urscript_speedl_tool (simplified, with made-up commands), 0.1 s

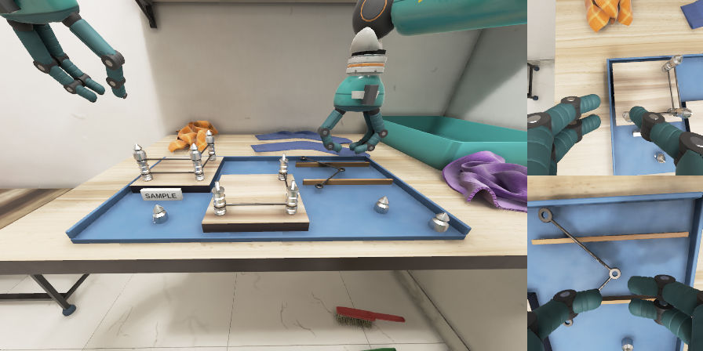R 182 135 370, 0 100 0, 100 0 1, 23, tips 0 -21 129, 12 19 131, -12 20 131. L -263 7 324, 4 89 45, 99 0 -10, 29, tips 0 23 145, 12 -23 147, -12 -22 146. Base. Head -1 28. Camera 202, 0 46 89, 100 0 0

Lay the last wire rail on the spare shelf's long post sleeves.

right: speedl(in_tool([0.000, -0.012, 0.110, 0.00, 0.00, 0.00]), a=5)
right: rq_move(208)
right: set_thumb([0.000, 0.000, 0.000])
right: set_index([0.000, 0.000, 0.000])
right: set_middle([0.000, 0.000, 0.000])
left: speedl(in_tool([0.000, 0.000, 0.000, 0.00, 0.00, 0.00]), a=5)
left: rq_move(197)
left: set_thumb([0.000, 0.000, 0.000])
left: set_index([0.000, 0.000, 0.000])
left: set_middle([0.000, 0.000, 0.000])
set_base([0.000, 0.000, 0.00])
set_head([0.00, 0.00])
